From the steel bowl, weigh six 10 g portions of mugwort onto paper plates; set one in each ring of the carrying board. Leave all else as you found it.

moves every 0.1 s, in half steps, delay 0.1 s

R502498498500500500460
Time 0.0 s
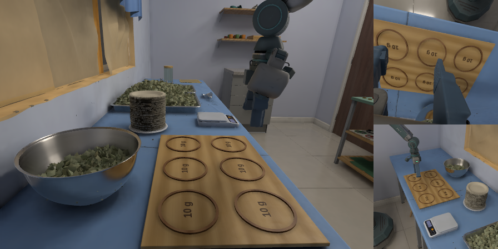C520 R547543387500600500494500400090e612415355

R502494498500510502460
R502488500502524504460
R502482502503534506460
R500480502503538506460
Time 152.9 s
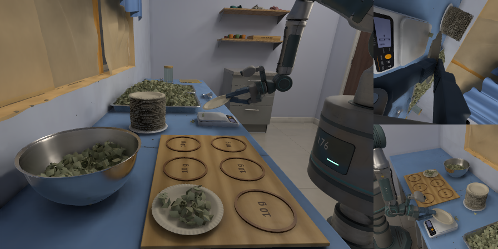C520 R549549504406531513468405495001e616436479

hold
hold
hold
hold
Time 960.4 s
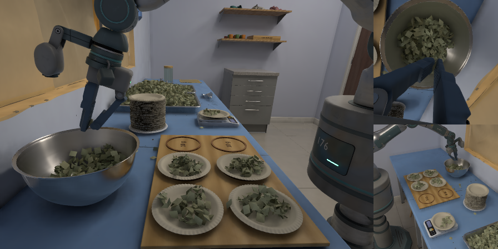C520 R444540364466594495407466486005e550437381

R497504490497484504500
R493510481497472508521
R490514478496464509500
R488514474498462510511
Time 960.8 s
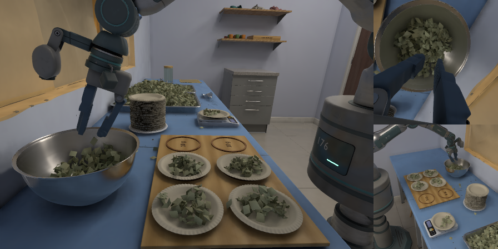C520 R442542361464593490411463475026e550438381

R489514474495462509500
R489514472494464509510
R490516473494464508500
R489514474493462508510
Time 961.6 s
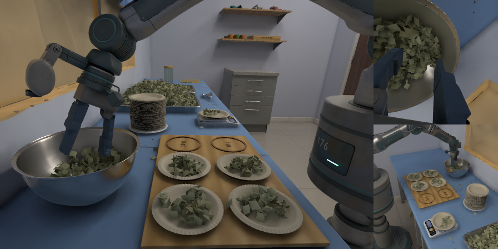C520 R438549350466587465439451437069e545448383

R494518473493462507500
R494522474489462506505
R494534475489464505500
R494548475490468503500
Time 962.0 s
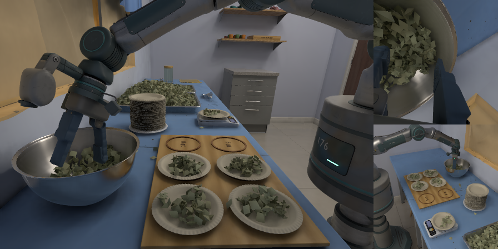C520 R436553345474584453459446426088e541459384

R500560482495478503500
R503566492496490502500
R504560498
R505550502500500500491
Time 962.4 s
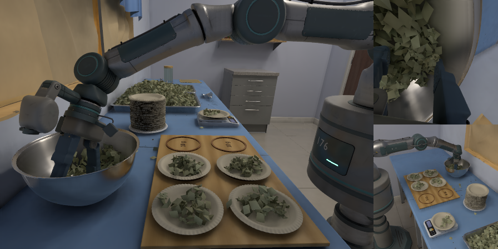C520 R435566342479582447470443424088e538478385

R507534506506500498500
R508524510513500495481
R510522513517500493500
R510522515519500493478
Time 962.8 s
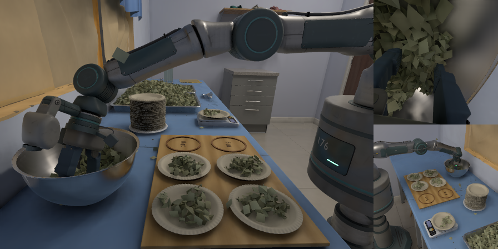C520 R435572343482586452469449420069e538487384

R514522520519500493500
R518522523519502493475
R518518525516502496500
R518518525512500497483
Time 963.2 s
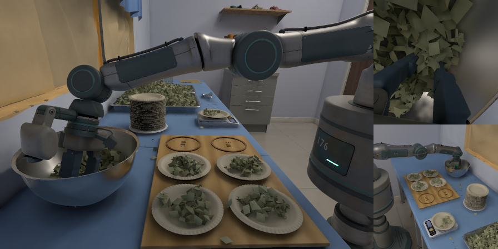C520 R437576348486592463466460415030e539497383

R517516521507500497500
R514514518506500498494
R514510514504500499500
R513508512
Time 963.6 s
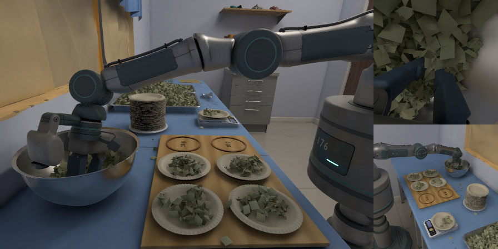C520 R438580351487594468466465413013e538497383

R512502508
hold
hold
hold
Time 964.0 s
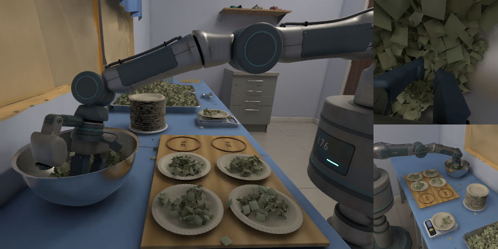C520 R439580352488594468466466413012e538494384

R506488500498504501500
R506476500494506502500
R504458500491510506500
R503446501490514506500
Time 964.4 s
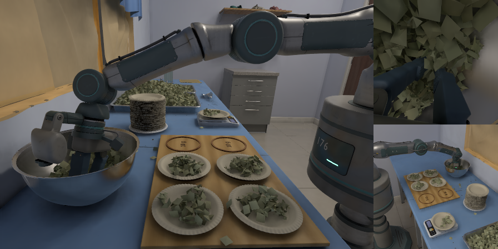C520 R439578352486593466464463414013e538488384

R502428499486518508500
R500424500486520507500
R498436505495526507500
R496458509504532507500
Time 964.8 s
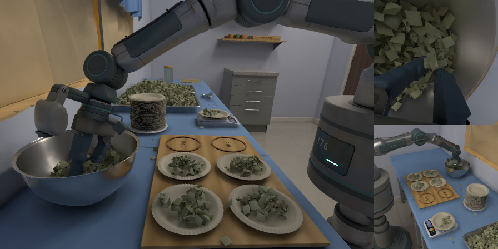C520 R439565352477589461455454423013e539468386

R495472510509536506500
R494472512509536509500
R493472513506534511500
R494470514505532512500
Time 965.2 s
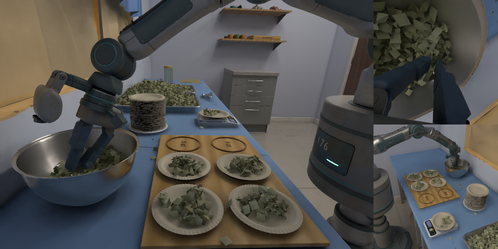C520 R437560355464589472440455434013e542455383

R495472514503532514500
R494470513500532516500
R493470512498530516500
R491470513496528517500
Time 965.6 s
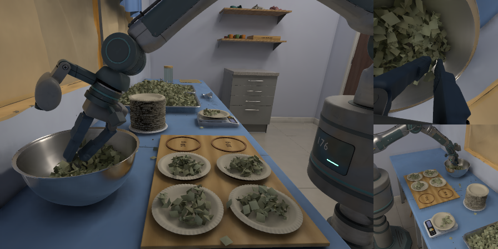C520 R435554357450585482432449448013e546447381

R495472513493526519500
R495470513491526520500
R497470512489524519500
R494470510487522521500
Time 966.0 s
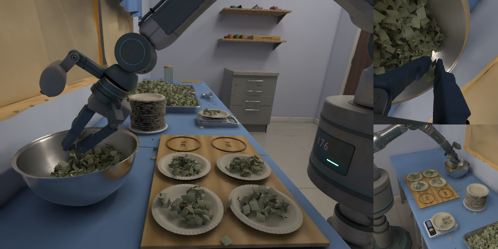C520 R434549359437577488431437464013e548441380

R493472514484520520500
R493470515481520521500
R494468515480518522500
R495472511479516520500
